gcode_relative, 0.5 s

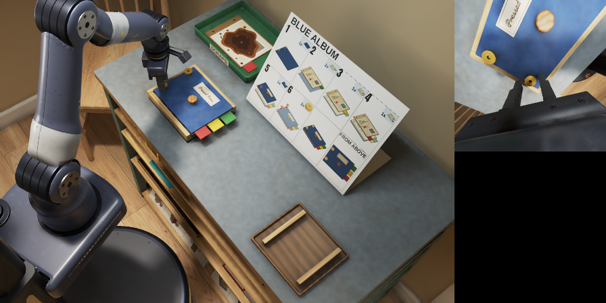R 512 25 74, 0 0 -100, -88 -48 0, 36. Base. Camera -197 -645 1196, 45 29 -84, 52 -85 -1

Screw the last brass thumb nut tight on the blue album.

G91 G1 X-36.3 Y-4.2 Z70.9 A0.1 B-0.3 C18.2 S77.7
